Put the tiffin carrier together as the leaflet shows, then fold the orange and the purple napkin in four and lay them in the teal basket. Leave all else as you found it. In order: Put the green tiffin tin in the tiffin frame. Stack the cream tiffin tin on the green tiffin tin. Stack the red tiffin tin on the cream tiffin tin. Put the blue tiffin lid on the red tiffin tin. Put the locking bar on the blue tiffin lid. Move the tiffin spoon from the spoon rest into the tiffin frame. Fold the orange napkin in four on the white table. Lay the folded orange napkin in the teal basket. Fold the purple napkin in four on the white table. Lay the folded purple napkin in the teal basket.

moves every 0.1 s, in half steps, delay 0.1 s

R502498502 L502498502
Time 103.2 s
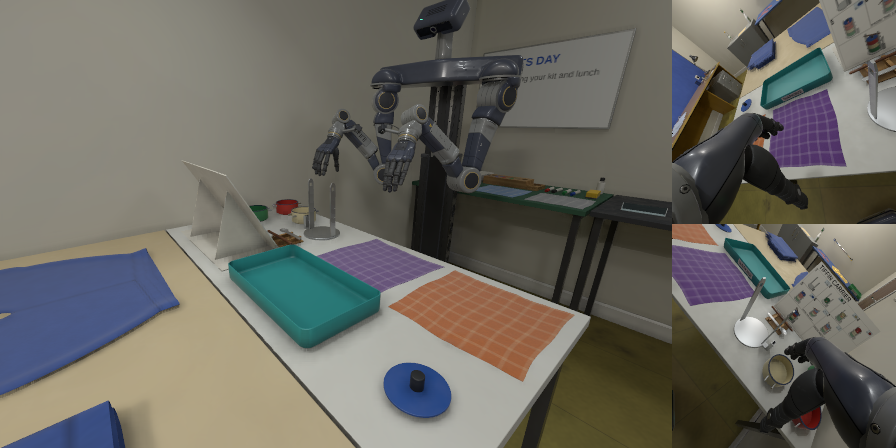C518 R495544575500600500448500415096t515488623i521606624m504606625r487607622l472604602e555550595 L547544497500600500552500585096t515512623i521394624m504394625r487393622l472396602e617545529

Rt500499499i500502499
Rt500492497i500509496m500505498r500503499
Rt498485492i500517491m500514492r500510495l499505497 L502500500
Rt499481487i500521485m500518487r500513491l499511492
Rt499484488i500517488m500517487r500519485l498517485
Rt501490491i500511490m500511491r500514489l499513488
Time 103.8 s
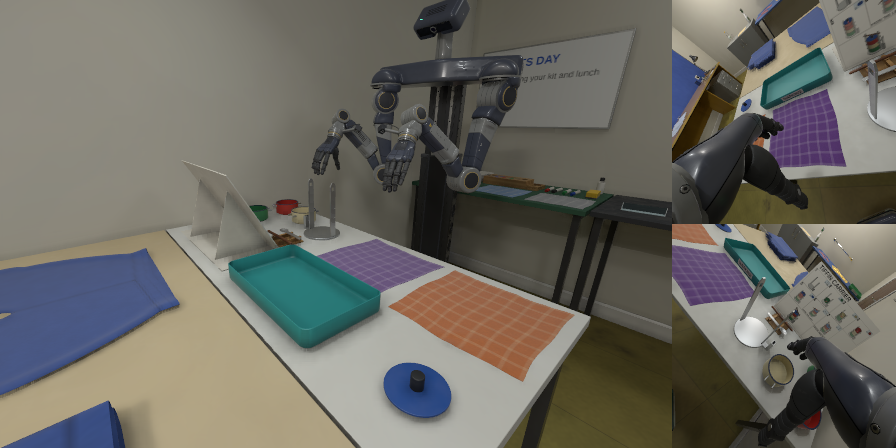C518 R495544575500600500448500415096t514473616i521620617m504619618r487616617l471610599e555550595 L547544497500600500552500585096t515512623i521394624m504394625r487393622l472396602e617545529

Ri500504495r500509492
Rm500502498l499505494
Rt501501501i500498501m500499501r500500501l500501499
R498502500500504500500t500508507i500487510m500490508r500490509l502490510 L505500503498500502500
R490504499500508500500t500512510m500488510r500488510 L505500509493500505500
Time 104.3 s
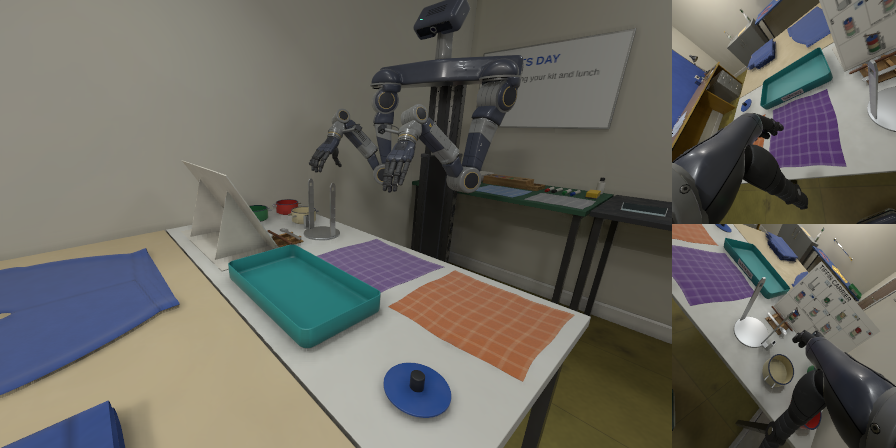C518 R495544575500600500448500415096t515464607i521629608m504630609r487630605l469624585e555550595 L547544497500600500552500585096t515512623i521394624m504394625r487393622l472396602e617545529

R479508497500514502500t500512508i500488508m500487509r500487509l502491508 L508500513487500508500
R465512495502524502500t500508505i500495504m500494504r500494504 L511502519483500510500
R457514494502530502500t500505502i500497502m500496502r500497502 L509502519483500510500
R450516493500534502500t500501501r500499501 L508502515487500508500
R449518493500536502500t500509503i500490503m500493502 L505502509493500505500
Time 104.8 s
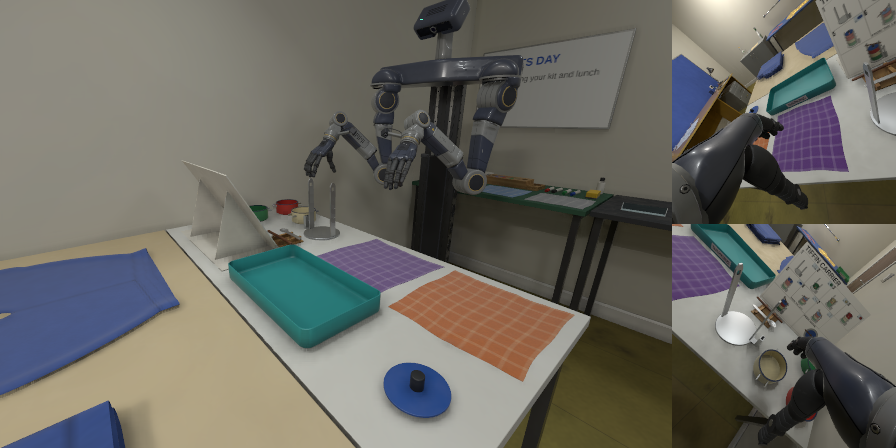C518 R487547574500600501434501425096t515479618i521615619m504615620r487616616l472612596e555550596 L548544500493599489552514585096t515512623i521394624m504394625r487393622l472396602e625548533

R449518493503534504500t500497498i500501500m500500501 L503500504
R447518494503534504500t500502500i500501500m500501500
R447518494503536504500t500514504i500495502m500497501
R449518493502536502500t500499500i500501499m500501499
R450516493500536502500
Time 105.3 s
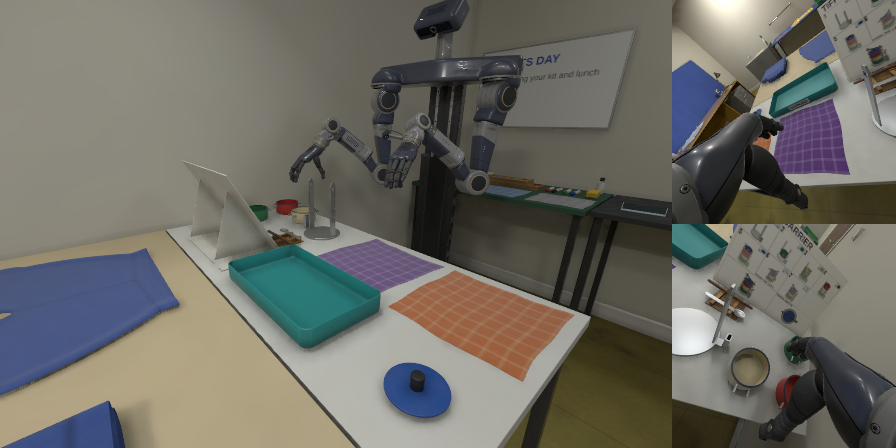C518 R472553572500600503412501452096t515485620i521610621m504612621r487615617l472612596e551550596 L549544501491598485551517584096t515512623i521394624m504394625r487393622l472396602e628548534

R449516495503534504500t500491497m500503499
R449518493503534504500
R449518493502536502500i500501500
R449518493502536502500
R449516493502534502500
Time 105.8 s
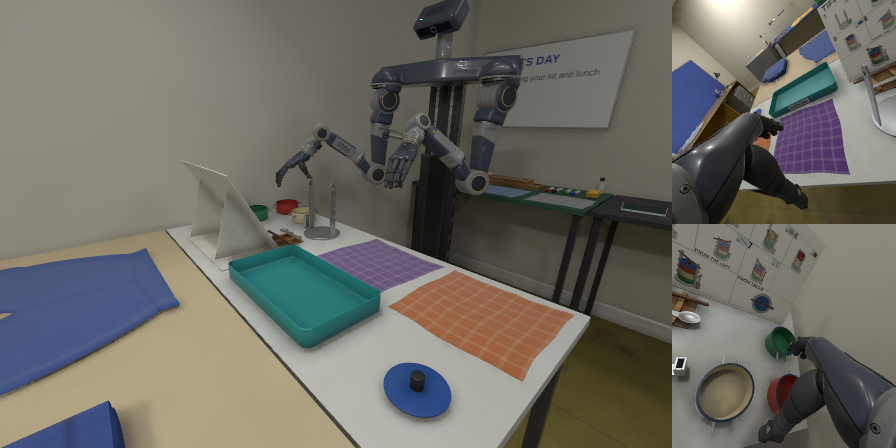C518 R457558570500600505401501484096t515480619i521614619m504614621r487615617l472612596e543550594 L549544501491598485551517584096t515512623i521394624m504394625r487393622l472396602e628548534

R449516493502534502500
R449516493502534502500
R450518493502534500500
R450518493502534500500
R449516493502536502500
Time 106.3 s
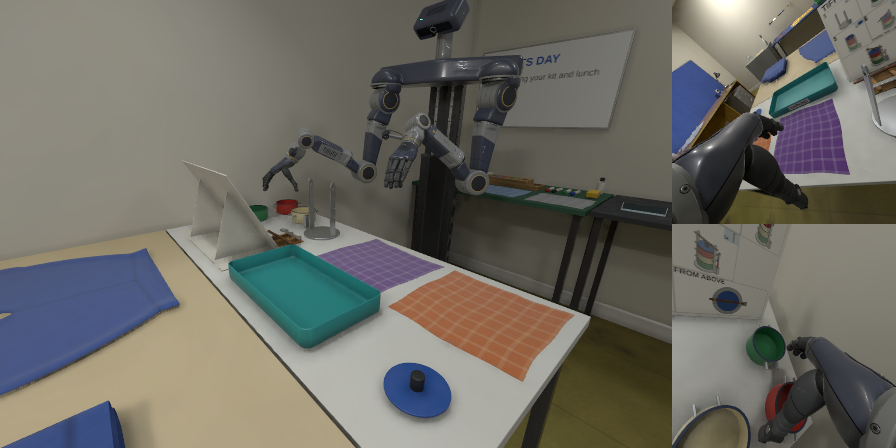C518 R442564568502600507401501517096t515480619i521614619m504614621r487615617l472612596e531547589 L549544501491598485551517584096t515512623i521394624m504394625r487393622l472396602e628548534

R449516493502534502500
R449516495502534500500
R449516493502534500500
R449516493502534502500
R451516495502534502500
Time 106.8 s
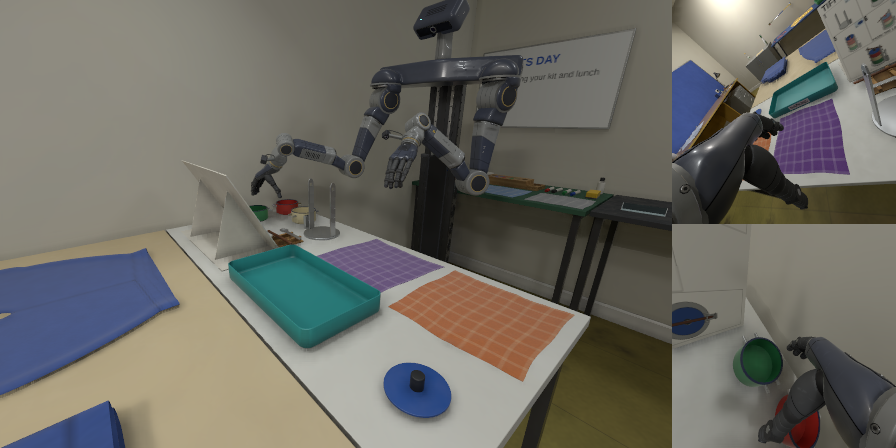C518 R427569566506600508413501548096t515480619i521614619m504614621r487615617l472612596e516539582 L549544501491598485551517584096t515512623i521394624m504394625r487393622l472396602e628549534

R453516495502532502500
R463512495500526502500
R477508497500518500500
R490502499
R498498500500502502500
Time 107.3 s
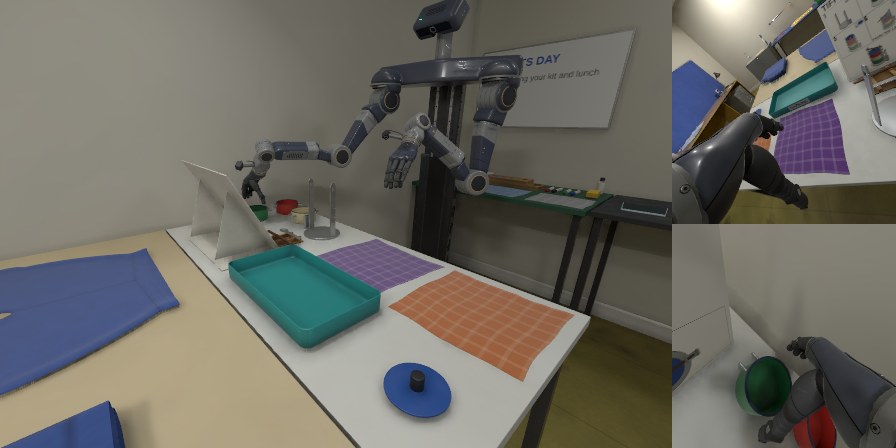C518 R415573565508599507429500570096t515480619i521614619m504614621r487615617l472612596e503528575 L549544501491598485551517584096t515512623i521394624m504394625r487393622l472396602e628549534

hold
R502498502500500500500
hold
hold
hold
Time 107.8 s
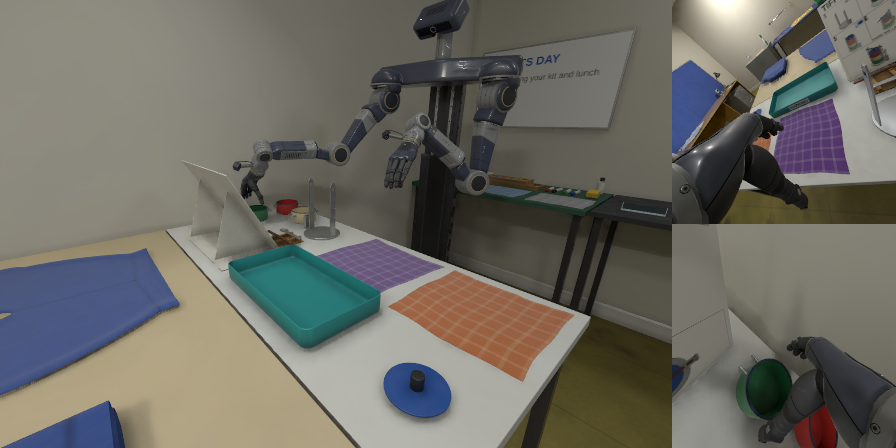C518 R414573565508599508429500571096t515480619i521614619m504614621r487615617l472612596e502527574 L549544501491598485551517584096t515512623i521394624m504394625r487393622l472396602e628549534

R504498501
R506496501 L504498501
R506496501
hold
L504500499
hold
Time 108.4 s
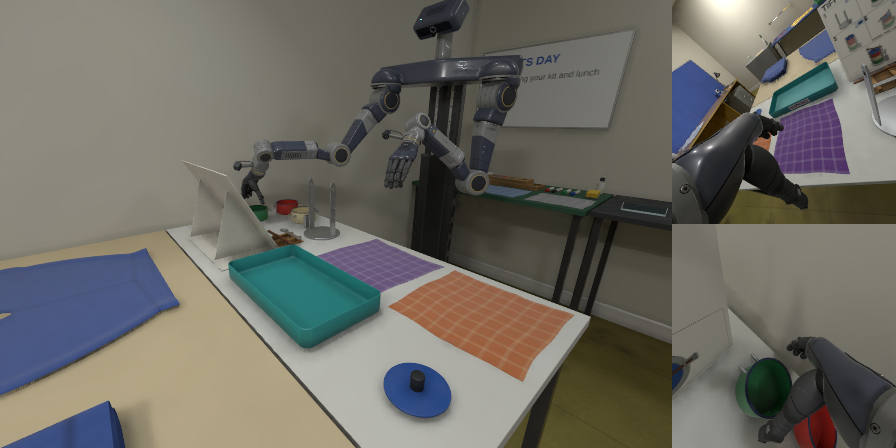C518 R415573565508599508429500571096t515480619i521614619m504614621r487615617l472612596e503527575 L549544501491598485551517584096t515512623i521394624m504394625r487393622l472396602e628549534

Rt500505503i500495503m500496503r500495503l500496503
R504502501t500507502i500497501m500499500
R504510501t500523505i500489503m500494501
R502522500500498500500t500506501i500497501m500498500
R502530500t500513503i500493503m500495502
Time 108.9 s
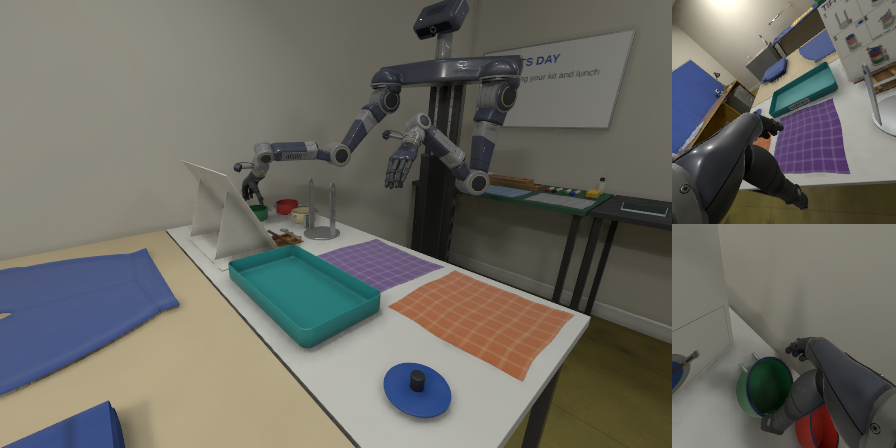C518 R415575565508599508429500570096t515494623i521606622m504610622r487610620l472608599e503528575 L549544501491598485551517584096t515512623i521394624m504394625r487393622l472396602e628549534

R502534502t501523502i500487504m500493502
R504532501t501530501i499484503m500492501
R504528501t501482496i500509497m500504500
R505534505t503477495i501512497
R505534505t504474494i501512497
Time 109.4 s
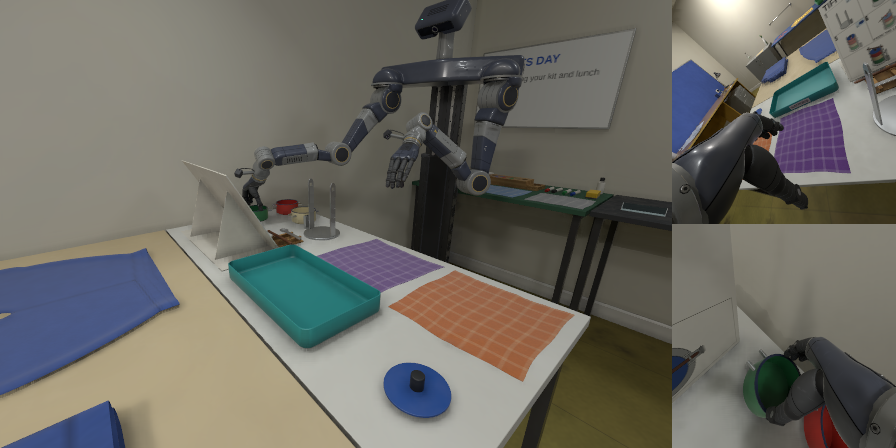C518 R415581564507600507429500570096t512494623i520605624m504606624r487610620l472608599e502527574 L550544501490598485551518584096t515512623i521394624m504394625r487393622l472396602e628548534

Rt503487495i500503499
Ri500498500
Rt502498499
Rt501502500i500499500
Rt500504501
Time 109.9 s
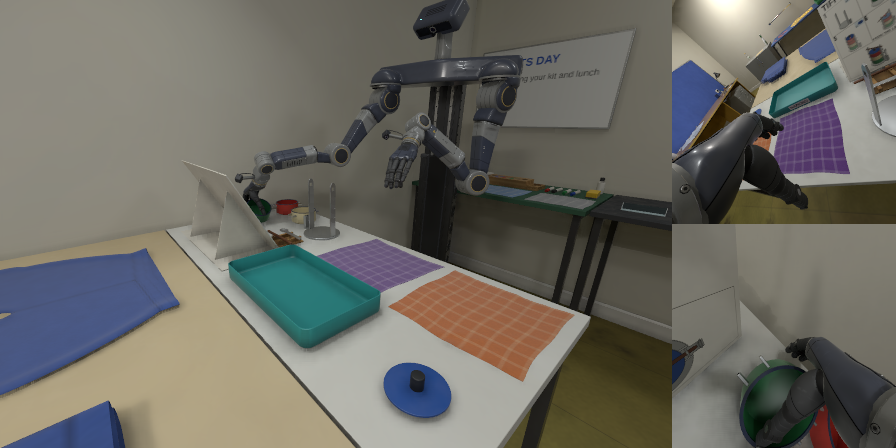C518 R415584565508599507429500570096t517475618i521610622m504610623r487610620l472608599e503528575 L549544501491598485551517584096t515512623i521394624m504394625r487393622l472396602e628549534

R502498500t500505502
Rt500506503
Rt500507503
Rt500507502
Rt500507502
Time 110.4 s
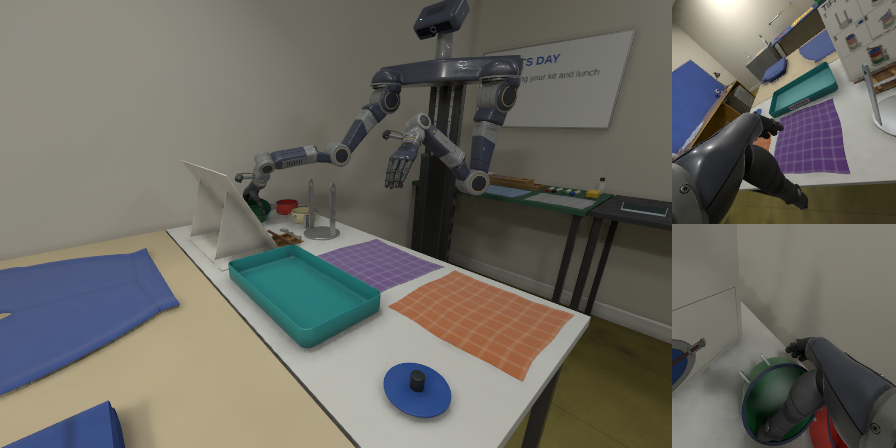C518 R415584565508599507429501570096t515481620i521610622m504610623r487610620l472608599e503527575 L549544501491598485551517584096t515512623i521394624m504394625r487393622l472396602e628549534

Rt500506502
R502498500t500499500i500496502m500495502r500495502l500495503
hold
Ri500496502r500495501
Ri500497501m500494500r500495500l500499501
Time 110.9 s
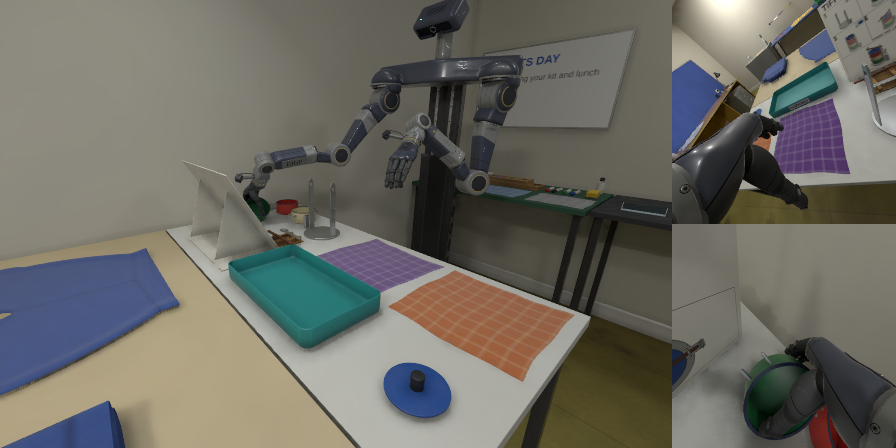C518 R415584565508599507429500570096t515483621i521606624m504605625r488606622l472604602e503527575 L549544501491598485551517584096t515512623i521394624m504394625r487393622l472396602e628549534

Ri500497501m500495500r500495500
Rm500495500r500495500
Ri500493501m500495500r500495500
Rm500495500r500495500
Ri500494500m500495500r500495500
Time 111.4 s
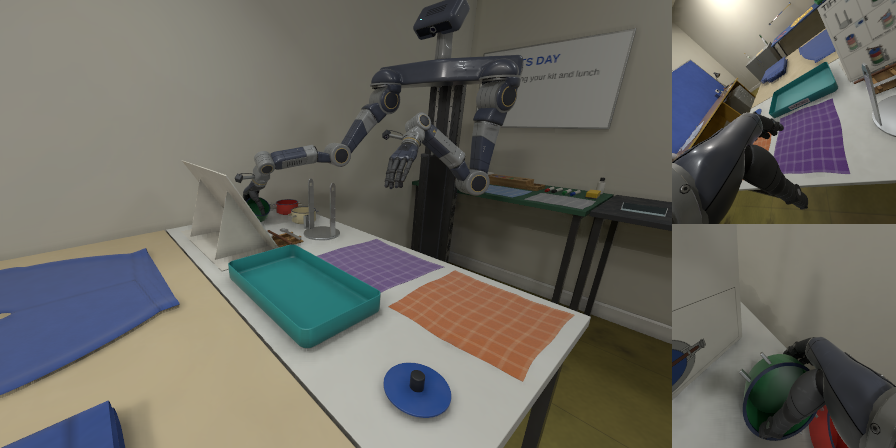C518 R415584565508599508429500570096t515483621i521599626m504597625r488597622l472603603e503527575 L549544501491598485551517584096t515512623i521394624m504394625r487393622l472396602e628549534

Ri500496500m500495500r500495500
Ri500496500m500495500r500495500
Ri500495500m500495500r500495500
Ri500496500m500495500r500495500l500503498
Ri500496500m500495500r500495500
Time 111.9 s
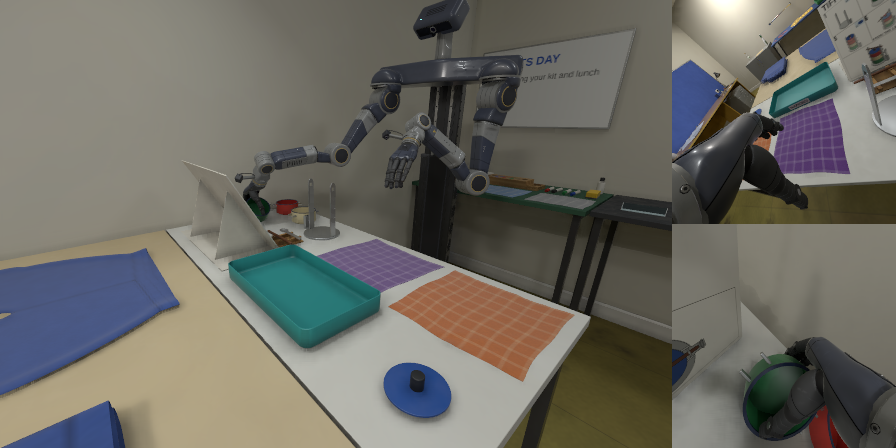C518 R415584565508599508429500570092t515483621i521591625m504589625r488589622l472603603e503527575 L549544501491598485551517584096t515512623i521394624m504394625r487393622l472396602e628549534

Ri500495500m500495500r500495500
Rm500495500r500495500l500502499
Ri500495500m500495500r500495500
Ri500495500m500495500r500495500
Ri500495500m500495500r500495500
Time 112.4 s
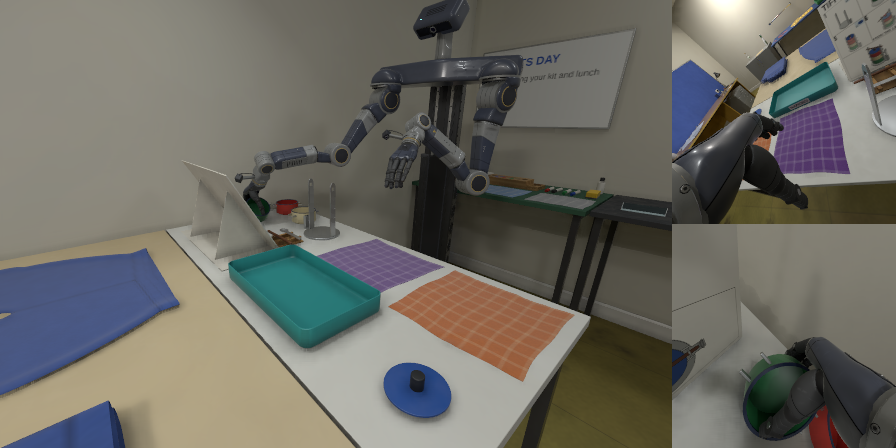C518 R415584565508599508429500570084t515483621i521584625m504581625r488581622l472607600e503527575 L549544501491598485551517584096t515512623i521394624m504394625r487393622l472396602e628549534

Ri500495500m500495500r500495500
Ri500495500m500495500r500495500
Ri500495500m500495500r500495500
Ri500495500m500495500r500495500
Ri501500500m500495500r500495500
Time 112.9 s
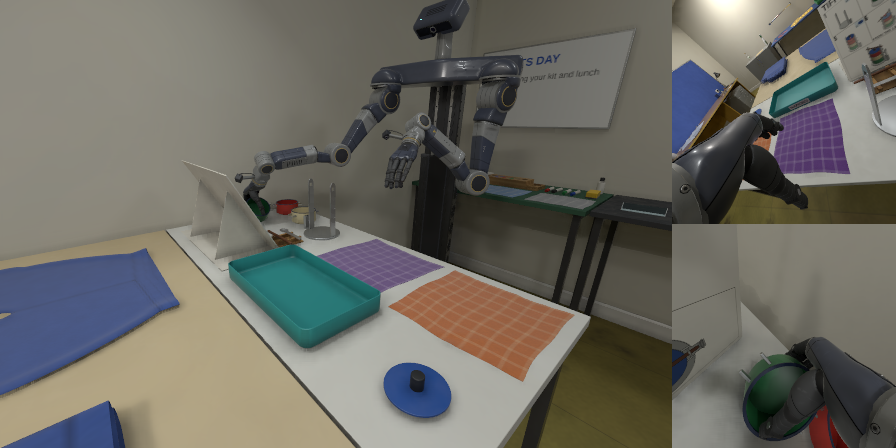C518 R415584565508599508429500570077t515483620i521576626m504573625r488573622l472607600e503527575 L549544501491598485551517584096t515512623i521394624m504394625r487393622l472396602e628549534

Ri500501500m500495500r500495500
Ri500502500m500495500r500495500
Rm500495500r499500500
Rm500495500r500501500
Rm500495500
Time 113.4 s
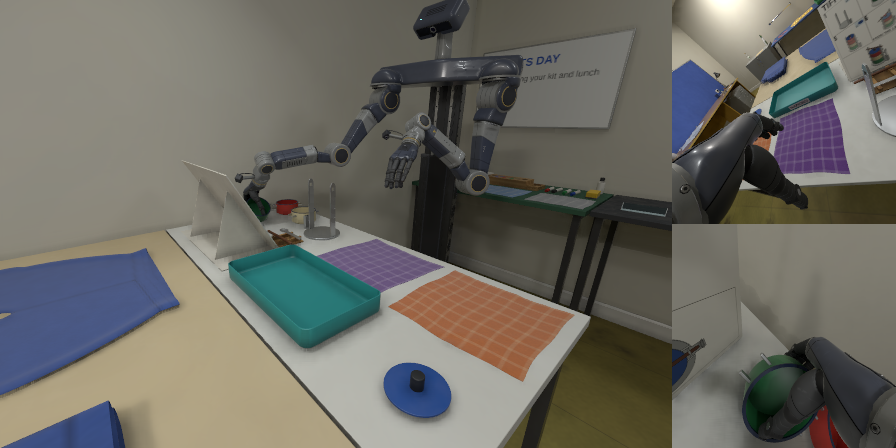C518 R415584565508599508429500570074t515482620i521577626m504565625r487568622l472607600e503527575 L549544501491598485551517584096t515512623i521394624m504394625r487393622l472396602e628549534

Rt500510503i500495499m500499499r500498500l500498501
Rt500520505i500490499m500498499r500497499
R502498502t500522505i500490498m500497498r500497499
Rt500518503i500491498m500495498r500497499l500501500
Rt500519503i500488498m500489498
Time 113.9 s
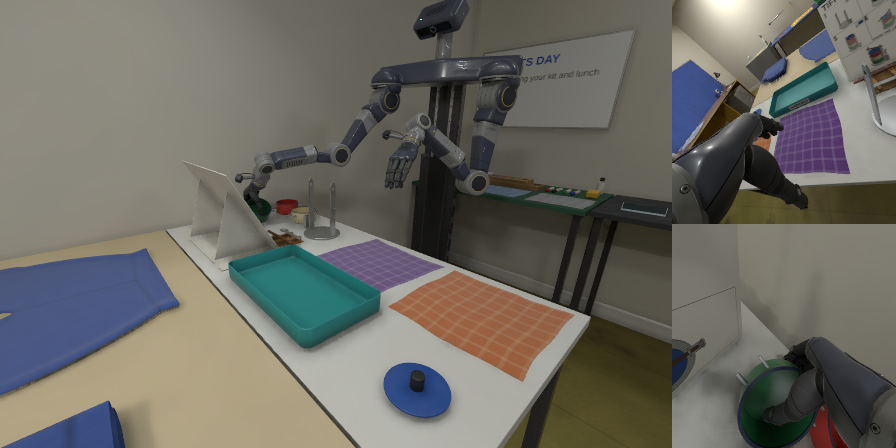C518 R415584565508599508429500570047t515502625i521567624m504561624r488566621l472605601e503527575 L549544501491598485551517584096t515512623i521394624m504394625r487393622l472396602e628549534

Rt500516502i500489499m500489499
Rt501513501i499492499r500499500l500499501
Rt501511499m500495498l500498501
Ri500496499m500495498r500499500
Ri500496499r500499500l500498501
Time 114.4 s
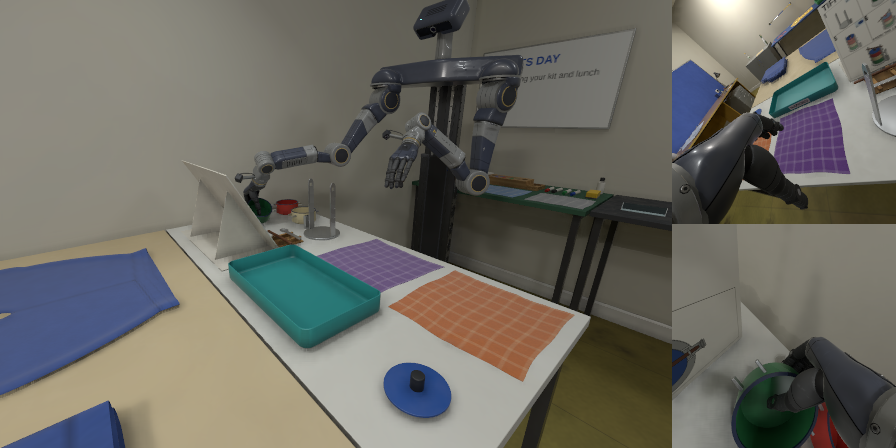C518 R415584565508599507429500570025t515515627i520557623m504552624r488564621l472604603e503527575 L549544501491598485551517584096t515512623i521394624m504394625r487393622l472396602e628549534

Ri500496499l500497501
Rt500510498i500496498m501495498r500499500l500497501
Rl500497501
Rt502527492i499483498m501489498r500499500l500497501
Ri499480497l500497501
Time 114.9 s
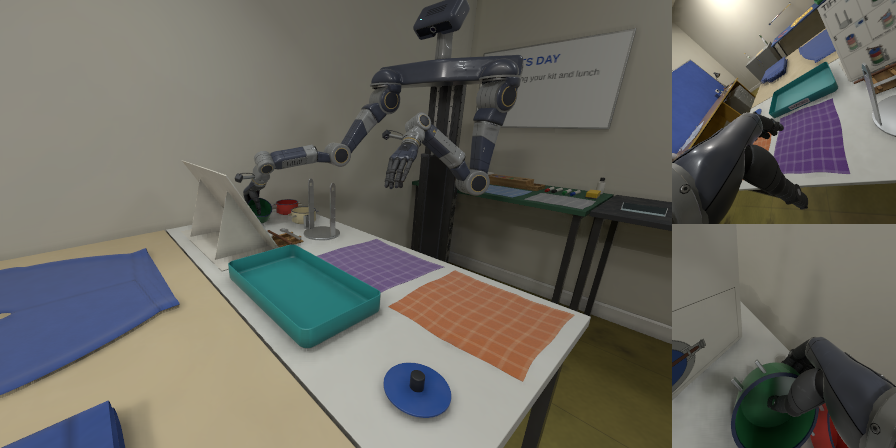C518 R415584565508599507429501570022t515516626i521555622m504550624r488562621l473594607e503527575 L549544501491598485551517584096t515512623i521394624m504394625r487393622l472396602e628549534

Ri499479494m500490497l500497501
Ri500479492r500499500l500498501
Rt506525495i502484494m501496498
hold
R502498500500500500500
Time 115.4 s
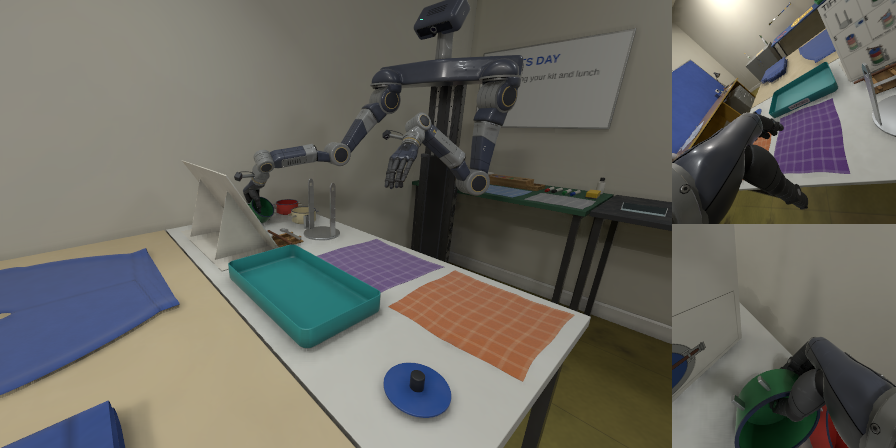C518 R414583565508599507429501570017t512515624i519549625m504544624r488561621l473588609e502527575 L549544501491598485551517584096t515512623i521394624m504394625r487393622l472396602e628549534

hold
R502500502
hold
R502498502500500500500
hold
Rt507526495i501484493m500496497r500499500l500501500
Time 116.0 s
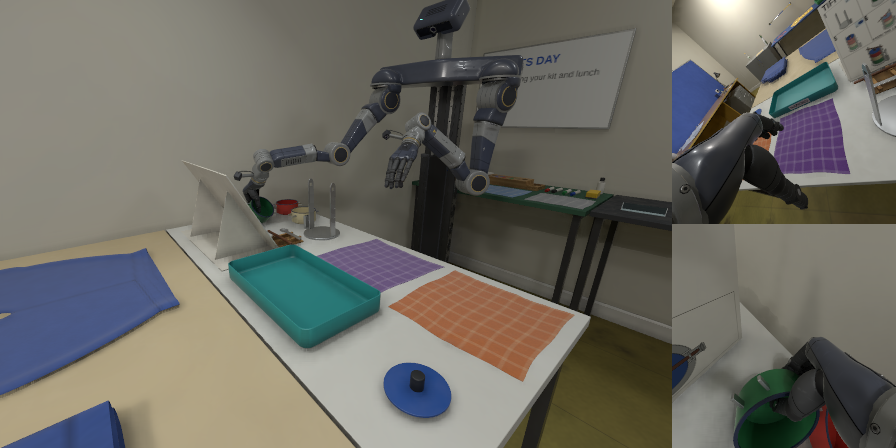C518 R414583565509599506429503570015t513516624i518549625m505544624r488561621l473589609e502527575 L549544501491598485551517584096t515512623i521394624m504394625r487393622l472396602e628549534

hold
hold
R504500499t503514498i499490496m499497498
R506506501503500504500t500501500i499499499m500499500
R507508503505500503500t500499500i499501500m500501500r500502500
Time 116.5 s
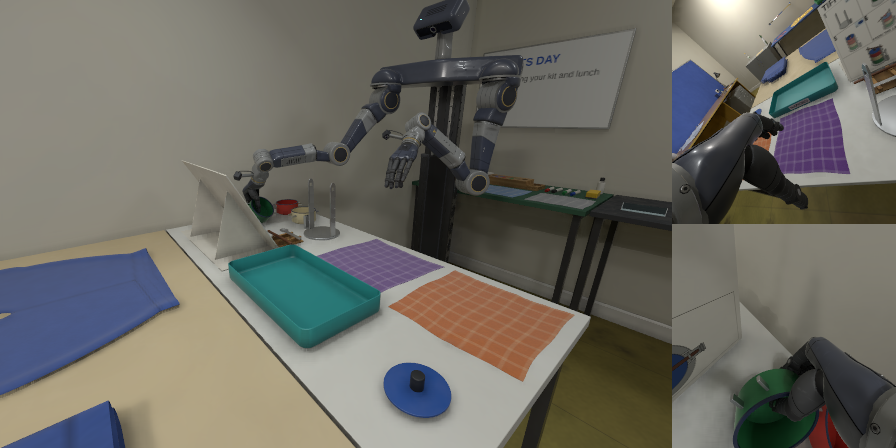C518 R414583565509599506429503570016t513516624i520549625m505544624r488560620l473588609e502527575 L549544501491598485551517584096t515512623i521394624m504394625r487393622l472396602e628549534

Rt500499500i499503500m501503500r500504500l500503499
Rt501499500i499503500m501505500r500505500l500504499
Rt501497500i499510499m501512501r500508500l500507497
Rt502490500i500531499m500523502r500515501l500509496
Rt503481499i501535497m501533502r500516502l499518490
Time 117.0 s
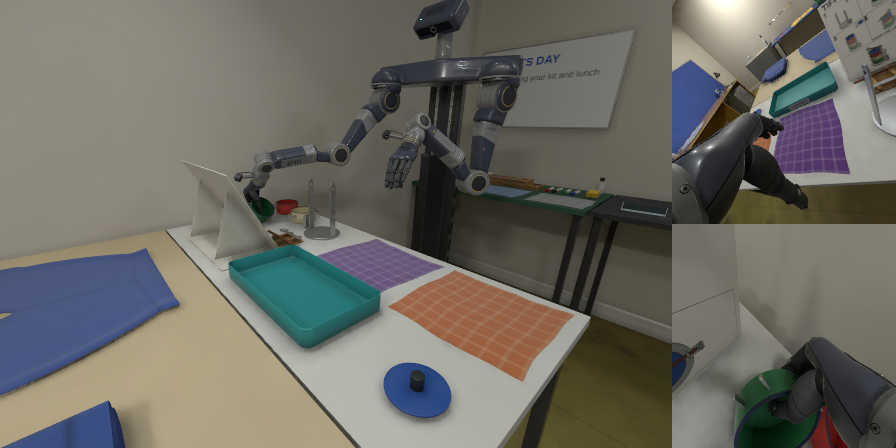C518 R415584565508599507429501570027t513510624i519554626m506551624r488566621l473593608e502527575 L549544501491598485551517584096t515512623i521394624m504394625r487393622l472396602e628549534

R502496500t502479499i501529500m500528501r500521501l500520487
Rt501483496i501521500m499526499r500521500l499518486
Rt500493498m498519498r500516499l499509492
Rt499500500i501507500
Rt500502501m499504499l500499501
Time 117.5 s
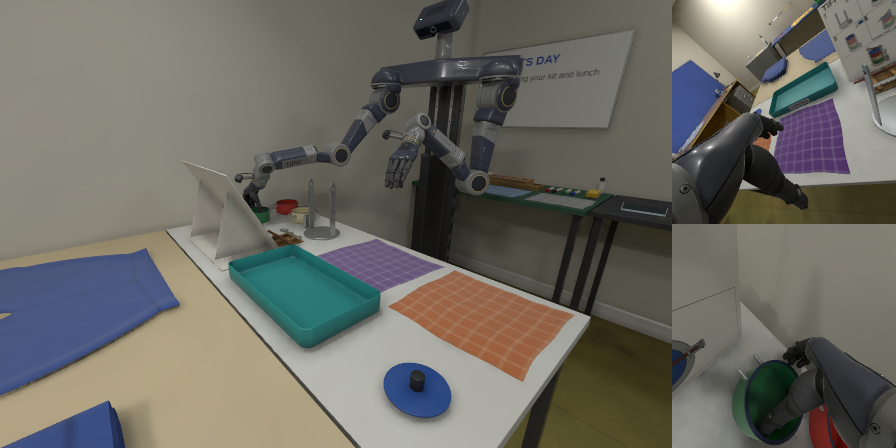C518 R415584565508599508429500570096t515485621i520597625m505596626r488597622l471618591e503527575 L549544501491598485551517584096t515512623i521394624m504394625r487393622l472396602e628549534

Rt500503501m499500500l500498502
R500496502t500504501l500497503
R501496504t500505502l500496504
R501498504t500505501l500495504
R501498504t500504501l500494504
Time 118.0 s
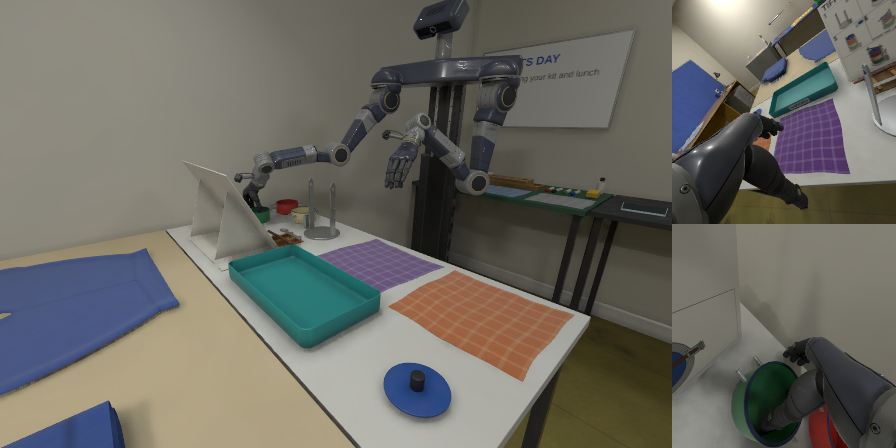C518 R414584565508599508429500570094t515490624i521600625m504599625r488600621l472614595e502527575 L549544501491598485551517584096t515512623i521394624m504394625r487393622l472396602e628549534

Rl500494504
R501498504l501494504
Rl500495503
Rl500495503
R500496502l500498502
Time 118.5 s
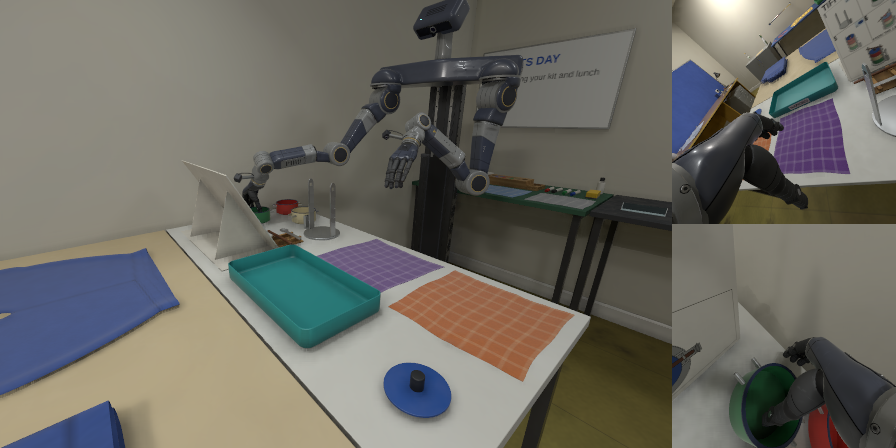C518 R414584566508599508429500570090t515494625i521600625m504599625r488600621l472604602e502527575 L549544501491598485551517584096t515512623i521394624m504394625r487393622l472396602e628549534

Rl500499501
R501498504l500498502
R501500504
R501500504
R500500502
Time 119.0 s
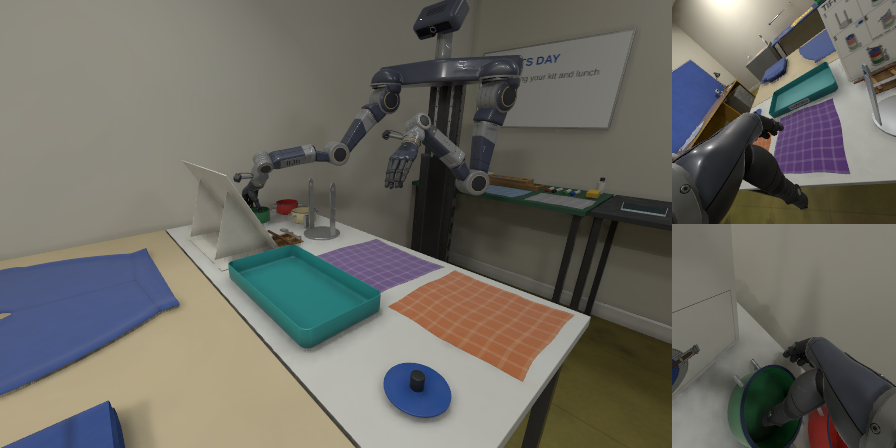C518 R413584566508599508429500570090t515494625i521600625m504599625r488600621l472599605e501526575 L549544501491598485551517584096t515512623i521394624m504394625r487393622l472396602e628549534

R500502502
R501502504
R501500504
R501500504
R500500502
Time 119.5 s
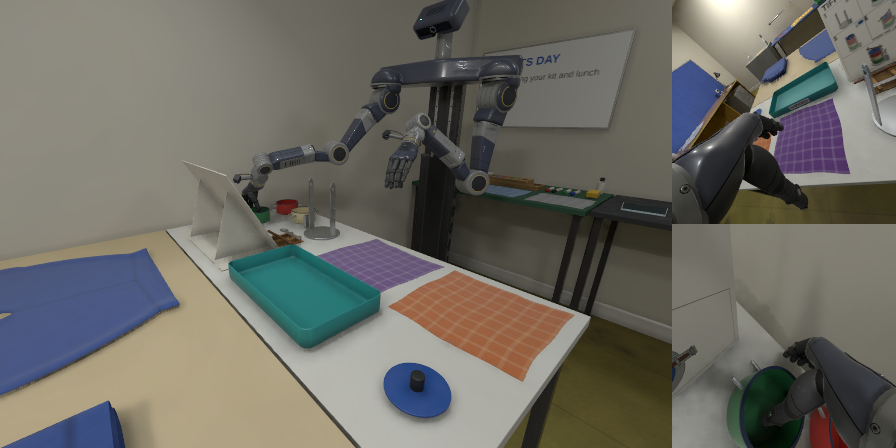C518 R412585567508599508429500570090t515494625i521600625m504599625r488600621l472598606e501526575 L549544501491598485551517584096t515512623i521394624m504394625r487393622l472396602e628549534

R500500502
R501500504
R501502504
R501502504
hold
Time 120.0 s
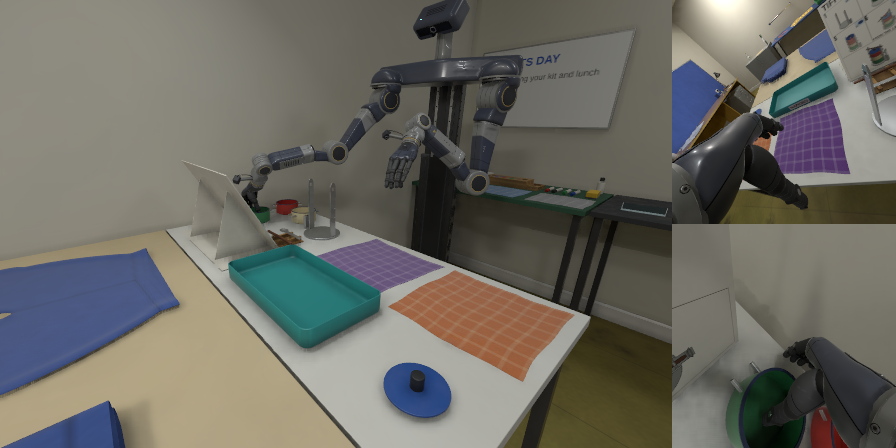C518 R412586568508599508429500570090t515494625i521600625m504599625r488600621l472598606e500525575 L549544501491598485551517584096t515512623i521394624m504394625r487393622l472396602e628549534

hold
hold
R502492502t500493498i500507498m500508500r500508500l500507496
R502484502t500485494i500514494m500515496r500515496l500514491
R502472502
R504464499
